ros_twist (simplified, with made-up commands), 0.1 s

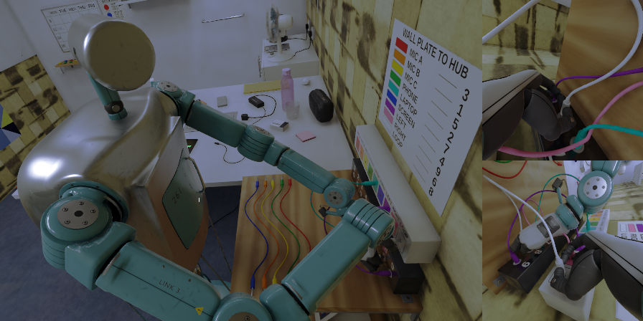R 632 -78 175, 59 -9 -80, -3 99 -13, 1, tips 20 34 107, 21 57 108, 6 45 63. L 631 -32 32, 58 7 -81, 5 99 11, 2, tips 21 -33 108, 20 -56 108, 6 -45 63. Base. Camera 395 -504 778, -16 78 -60, 99 8 -15

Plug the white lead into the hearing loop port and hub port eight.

right_twist: {linear: {x: 0.000, y: 0.000, z: 0.000}, angular: {x: 0.00, y: 0.00, z: 0.00}}
right_gripper: {position: 0.004}
right_thumb: {thumb_x: -0.010, thumb_y: -0.009, thumb_z: -0.003}
right_index: {index_x: -0.011, index_y: 0.010, index_z: 0.002}
right_middle: {middle_x: 0.000, middle_y: 0.000, middle_z: 0.000}
left_twist: {linear: {x: 0.000, y: 0.000, z: 0.000}, angular: {x: 0.00, y: 0.00, z: 0.00}}
left_gripper: {position: 0.004}
left_thumb: {thumb_x: 0.000, thumb_y: 0.010, thumb_z: -0.001}
left_index: {index_x: 0.008, index_y: -0.012, index_z: 0.002}
left_middle: {middle_x: 0.000, middle_y: 0.000, middle_z: 0.000}
cmd_vel: {linear: {x: 0.000, y: 0.000}, angular: {z: 0.00}}
